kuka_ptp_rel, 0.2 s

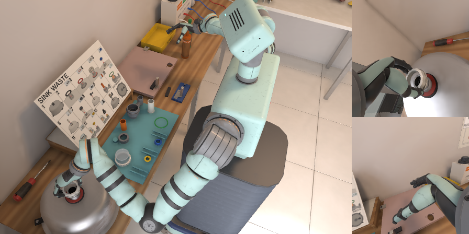R joints -17 59 28 127 74 -54 92, 422 -404 1057, 52 63 -57, 77 -64 0, 81, tips 13 -10 103, 18 89 104, 3 90 105. L joints 21 39 -1 110 57 -135 110, 465 424 935, -1 3 -100, -57 -82 -2, 49, tips 14 -8 105, 20 -70 105, 5 -69 105. Torso joints 286. Base. Camera 30 681 1839, 19 -61 -77, -93 -37 6

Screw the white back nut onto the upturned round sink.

L: PTP_REL {A1 -0.51, A2 0.17, A3 -0.19, A4 -0.19, A5 -0.52, A6 1.48, A7 -0.36}
L: GRIP(34.1)
